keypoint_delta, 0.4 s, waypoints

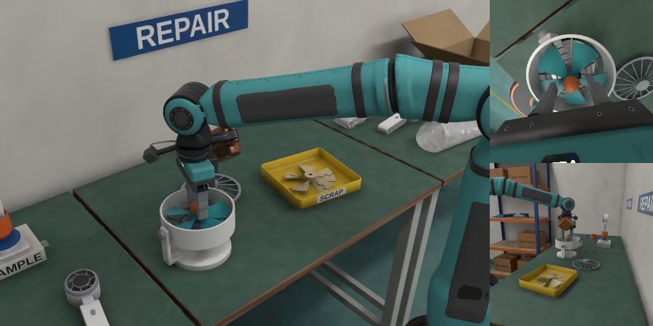R -102 638 875, 0 100 0, -40 0 92, 56. Camera 1559, 0 52 85, 100 0 0

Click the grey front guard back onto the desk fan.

R514442523494506524457491500
